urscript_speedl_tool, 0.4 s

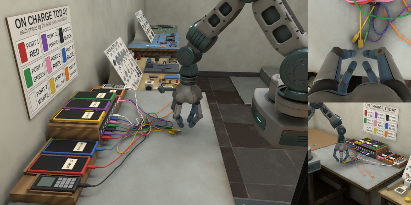R 124 483 861, 0 100 0, 69 0 73, 32, tips 0 -26 158, 25 0 158, 0 25 158, -25 0 158. Base. Camera 530, 0 42 91, 100 0 0

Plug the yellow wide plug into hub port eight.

speedl(in_tool([-0.002, 0.002, 0.003, 0.01, 0.00, 0.00]), a=5)
rq_move(205)
set_thumb([0.000, 0.000, 0.000])
set_index([0.000, 0.000, 0.000])
set_middle([0.000, 0.000, 0.000])
set_ring([0.000, 0.000, 0.000])
set_base([0.000, 0.000, 0.000])
